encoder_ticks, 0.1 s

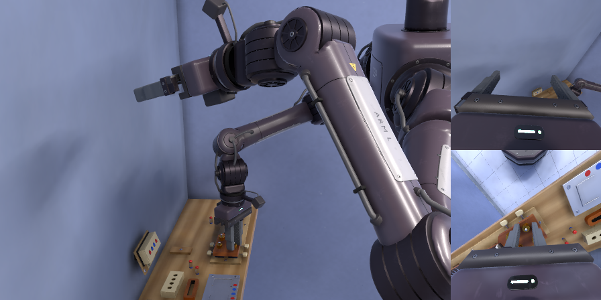R joints 40 49 -60 85 -75 -29 141, 450 -279 897, 0 0 -100, 47 88 0, 25. L joints 24 67 21 139 -67 -4 -69, 473 194 1428, 80 -53 -29, -54 -84 5, 110. Torso joints 898. Base. Camera 260 1003 1592, 15 -94 -31, -99 -15 -3
2508,2604,1364,3014,1193,1720,3657,25,2318,2810,2289,3630,1287,2008,1261,110,898,0,0,2048

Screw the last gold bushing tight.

2523,2607,1343,3014,1198,1730,3521,25,2318,2810,2290,3630,1286,2008,1261,110,898,0,0,2048
